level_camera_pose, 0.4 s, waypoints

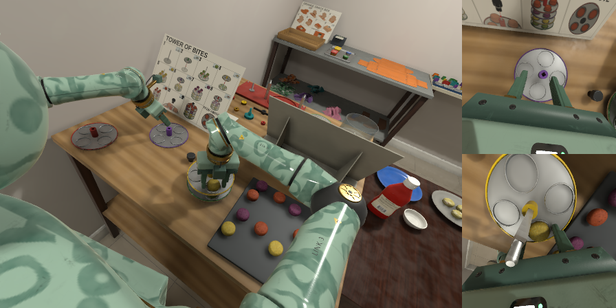R 34 533 400, 0 100 -1, 99 0 16, 52. L -179 524 673, 32 87 38, 75 1 -66, 46. Base. Camera 605, 11 70 71, 99 -16 0
R509633350500600499599500516052 L455631418532587538575501434046 B500500500

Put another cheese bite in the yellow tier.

R514628339500600503600500502049
